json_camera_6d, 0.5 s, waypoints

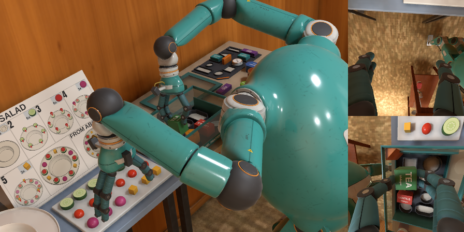R 8 11 1499, 15 94 30, -76 -8 64, 39, tips 0 -28 145, 12 28 147, -12 28 146. L -107 174 1047, 12 83 55, 67 -48 57, 126, tips 0 75 145, 12 -74 147, -12 -74 147. Base. Camera 960, -12 -83 -55
{"right": {"position": [0.008, 0.011, 1.499], "rotation": [-0.629, 0.322, -0.708, -0.763, -0.080, 0.642], "gripper": 0.039, "thumb": [0.000, -0.028, 0.145], "index": [0.012, 0.028, 0.147], "middle": [-0.012, 0.028, 0.146]}, "left": {"position": [-0.107, 0.174, 1.047], "rotation": [-0.733, -0.297, 0.611, 0.669, -0.476, 0.571], "gripper": 0.126, "thumb": [0.000, 0.075, 0.145], "index": [0.012, -0.074, 0.147], "middle": [-0.012, -0.074, 0.147]}, "base": [0.000, 0.000, 0.000]}

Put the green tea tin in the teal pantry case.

{"right": {"position": [0.004, 0.058, 1.508], "rotation": [-0.700, 0.292, -0.652, -0.703, -0.117, 0.702], "gripper": 0.024, "thumb": [0.000, -0.014, 0.141], "index": [0.012, 0.015, 0.144], "middle": [-0.012, 0.016, 0.143]}, "left": {"position": [-0.107, 0.175, 1.047], "rotation": [-0.739, -0.297, 0.605, 0.664, -0.475, 0.578], "gripper": 0.126, "thumb": [0.000, 0.075, 0.145], "index": [0.012, -0.074, 0.147], "middle": [-0.012, -0.074, 0.147]}, "base": [0.000, 0.000, 0.000]}
